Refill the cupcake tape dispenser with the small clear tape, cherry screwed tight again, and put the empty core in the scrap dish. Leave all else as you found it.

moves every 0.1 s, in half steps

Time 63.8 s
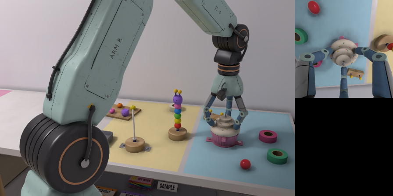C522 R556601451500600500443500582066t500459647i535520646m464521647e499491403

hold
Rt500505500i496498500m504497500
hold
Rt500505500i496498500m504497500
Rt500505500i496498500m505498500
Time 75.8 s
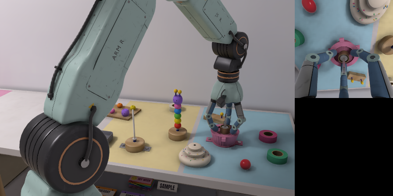C522 R556606450501600500443500582039t500472647i524514647m477513647e501492404

Rt500506500i495497500m505497500
Rt500506500i495497500m505497500
Rt500506500i495497500m505497500
Rt500502499i499499499m502499499
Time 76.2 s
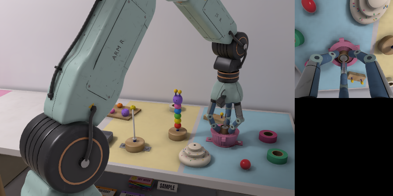C522 R556606450501600500443500582028t500478648i519511648m481511648e501492404

Rt500505498i494497497m506496497
Rt500508496i489494494m511494494
Rt500511495i486492493m514492493
hold
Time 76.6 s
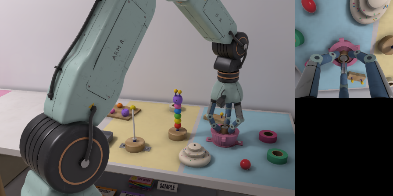C522 R556606450500600500443500582025t500479646i518510646m482510646e501492404

Ri487493494
Rt500509496
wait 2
R500482500
R500462500
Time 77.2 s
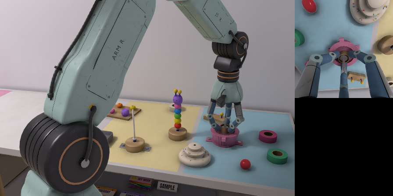C522 R556605451500600500443500582025t500479646i518511646m482510646e501492404

R500442500
R500428500
R498422500
R494422499502500500500
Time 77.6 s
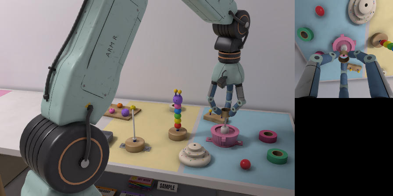C522 R556590451501600500443500582025t500479646i518511646m482510646e496487400

R487420499505500495500
R477420499510500491500
R463426499515500486500
R451434499520498481500
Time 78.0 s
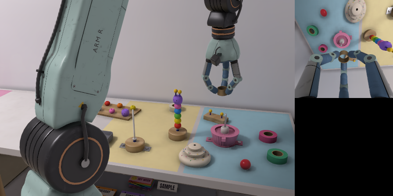C522 R551573451508599508443498582025t500479646i518511646m482510646e485480391

R449452500522490478500
R453468501522484478500
R455480500520480481500
R452486499518478481500
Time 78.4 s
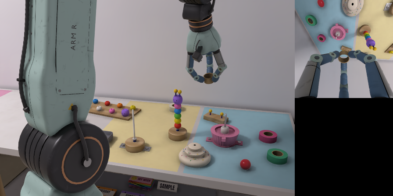C522 R541565451521594525434495575025t500479646i518511646m482510646e470474377

R445490501520476479500
R439492502520476479500
R431496502522476480500
R422500502521476483500
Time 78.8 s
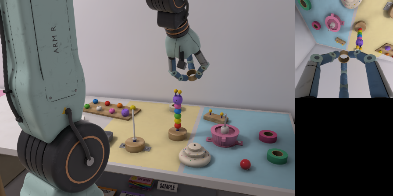C522 R528563452530585543421496562025t500479646i518511646m482510646e459473363

R410502503519474485500
R402502503514472490500i488492494m513493494
R398502504507470496500
R395500507500468500500
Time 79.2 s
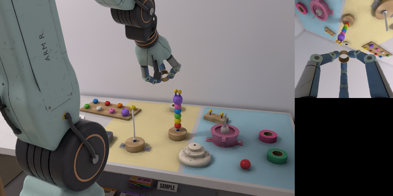C522 R507563453526577558410497544025t500479646i518510646m483510646e455474348

R399502508490468502500
R403504509482468504500
R414508508480470503500
R424512508480470501500
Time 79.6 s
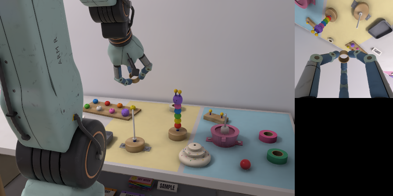C522 R486564455512583555402500522025t500479646i518510646m483510646e463475343

R434518508480468501500
R440524508479468499500
R438536507476474502500
R434550508474482504500
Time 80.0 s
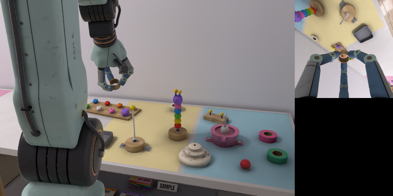C522 R472570456502591542400502500025t500479646i518510646m483510646e470474351

R436568507474490504500
R442584508476496504500
R458590506482500502500
R472590503488500501500
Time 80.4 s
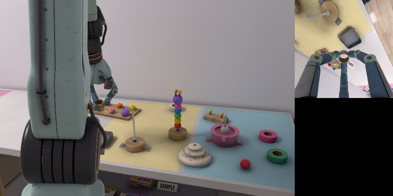C522 R460587457499597526400500496025t500479646i518510646m483510646e472474371

R484578500
R492564500498500500500
R498546500
R500530500
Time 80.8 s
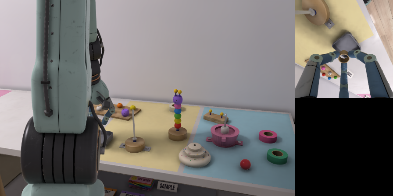C522 R458601457499597523400500496025t500479646i518510646m483510646e470476384

R500514500
R500506500
hold
hold
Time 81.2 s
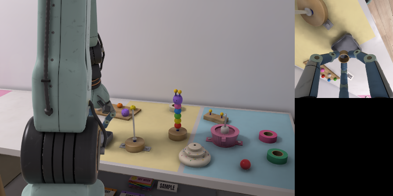C522 R458603457499597523400500496025t500479646i518510646m483510646e470476386

hold
R498510500
R496522501
R497532503
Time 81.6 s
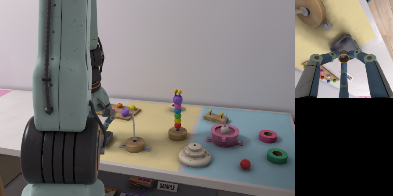C522 R457607457499597523400500496025t500479646i518510646m483510646e470477388

R497534503
R499528502i487493494m512492494
R498518500
R500508500
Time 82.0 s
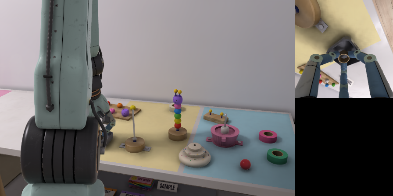C522 R457612457499597523400500496025t500479646i518510646m483510646e469479394

hold
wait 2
Rt500505498i493496497m506496497
Rt500501500i499500500m501500500
Rt500498500i502501500m498501500
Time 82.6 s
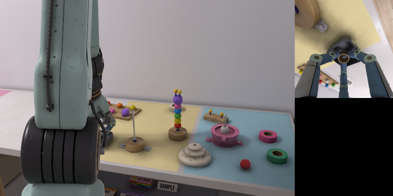C522 R457612457499597523400500496027t500478647i518511646m482510647e469479395

Rt500497500i503501500m498501500
Ri502501500
hold
hold
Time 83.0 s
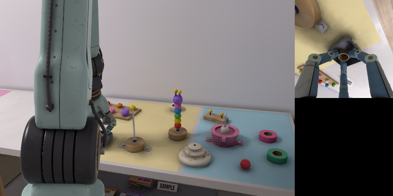C522 R457612457499597523400500496031t500475647i520511646m480511647e469479395

R500498500t500501500i502501500
R500488500
R500472500m499501500
R502450501t500499500
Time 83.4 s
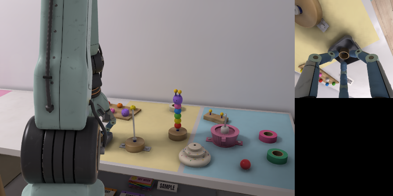C522 R457609457499597523400500496032t500476647i521512646m480511647e470478392

R507426504502500500500
R518416514506500501500m499501500
R533414527512500499500
R549428540518500498500
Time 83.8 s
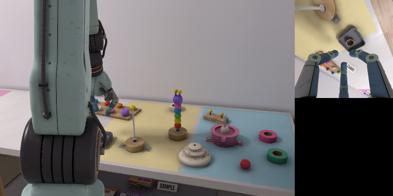C522 R461592460499596528400500496034t500475647i522513646m478512647e471474377

R563448551519500495500
R574468559521500493500
R577484564521500493500
R579494565520502491500
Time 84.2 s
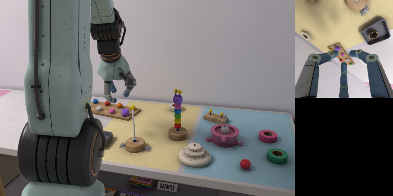C522 R476584473502591542400504496034t500475647i522513646m478512647e471474377

R582500567516502488500
R580502567507502488500
R580502567500502492500
R580500567492502494500
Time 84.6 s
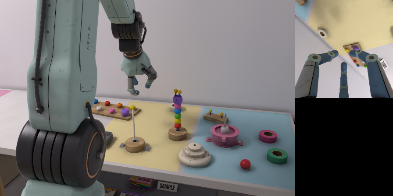C522 R493583488509588547401511497034t500475647i522513646m478512647e474477389

R580500569483502496500
R575504566475502500500
R571510563469500501500
R565518557466500504500
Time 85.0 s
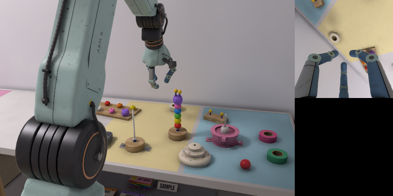C522 R510585502509595531401511496034t500475647i522513646m478512647e480486407

R558526552465500506500
R550540546469500509500
R545558541471500509500
R537566532479500507500
